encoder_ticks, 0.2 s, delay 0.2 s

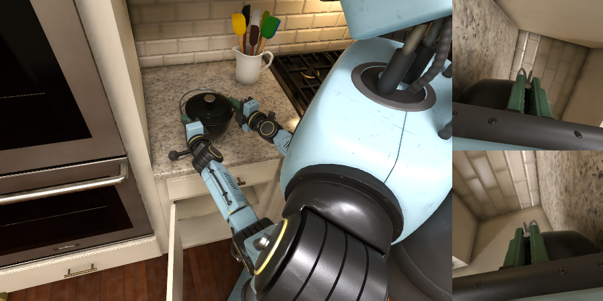R joints -18 -17 20 110 40 -3 -138, 413 -347 1034, 93 -37 -10, -9 4 -100, 10. L joints 8 -20 -30 68 34 -2 -137, 496 -177 1036, 81 -58 -11, 9 -6 99, 10. Torso joints 507. Camera 73 358 1678, 28 -58 -76, -87 -50 6
1838,1855,2275,3299,2501,2013,476,10,2143,1824,1706,2816,2437,2028,494,10,507

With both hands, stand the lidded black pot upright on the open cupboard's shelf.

1835,1854,2271,3309,2499,2015,475,0,2142,1828,1699,2825,2440,2032,497,0,507
